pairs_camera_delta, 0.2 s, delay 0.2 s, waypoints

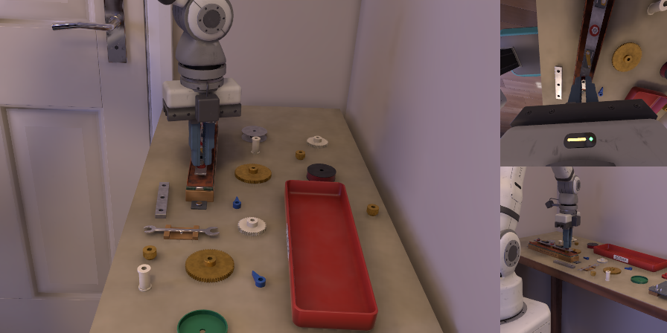R -77 -16 850, -5 88 46, 95 -10 29, 7. Base. Camera 444, 5 -88 -47

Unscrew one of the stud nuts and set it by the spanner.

position x=+0 y=+0 z=+0 rotation rx=+1.7 ry=-26.8 rz=-14.5 grip=-7 | base forward=+0 left=+0 turn_left=+0.0
